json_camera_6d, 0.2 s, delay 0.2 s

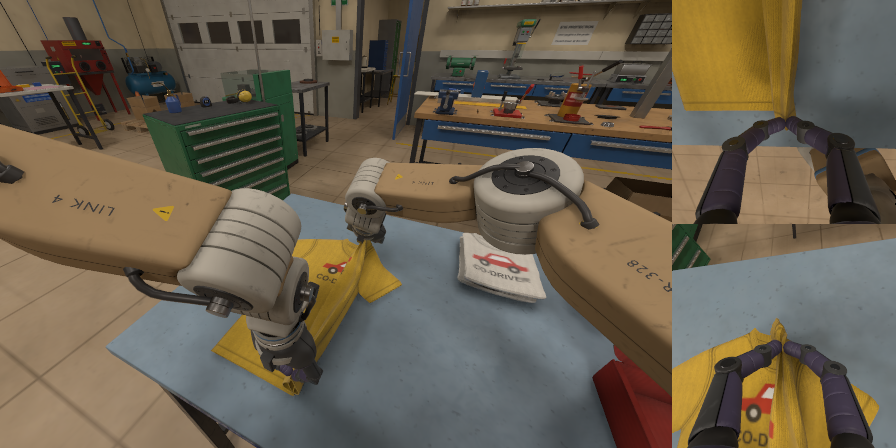R 83 33 703, 11 24 97, 90 39 -20, 0, tips 0 -10 144, 0 7 143. L -73 238 412, -2 75 66, 92 28 -28, 0, tips 0 10 144, 0 -6 143. Base. Head -10 35. Camera 509, 0 -82 -58
{"right": {"position": [0.083, 0.033, 0.703], "rotation": [0.424, -0.890, 0.170, 0.899, 0.391, -0.195], "gripper": 0.000, "thumb": [0.000, -0.010, 0.144], "index": [0.000, 0.007, 0.143]}, "left": {"position": [-0.073, 0.238, 0.412], "rotation": [0.397, -0.599, 0.695, 0.918, 0.279, -0.284], "gripper": 0.000, "thumb": [0.000, 0.010, 0.144], "index": [0.000, -0.006, 0.143]}, "base": [0.000, 0.000, 0.000], "head": [-0.172, 0.611]}

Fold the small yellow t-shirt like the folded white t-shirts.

{"right": {"position": [0.062, 0.007, 0.696], "rotation": [0.474, -0.865, 0.163, 0.879, 0.455, -0.141], "gripper": 0.000, "thumb": [0.000, 0.010, 0.133], "index": [0.000, -0.020, 0.127]}, "left": {"position": [-0.093, 0.212, 0.403], "rotation": [0.400, -0.594, 0.698, 0.915, 0.304, -0.265], "gripper": 0.000, "thumb": [0.000, -0.009, 0.133], "index": [0.000, 0.020, 0.127]}, "base": [0.000, 0.000, 0.000], "head": [-0.171, 0.611]}
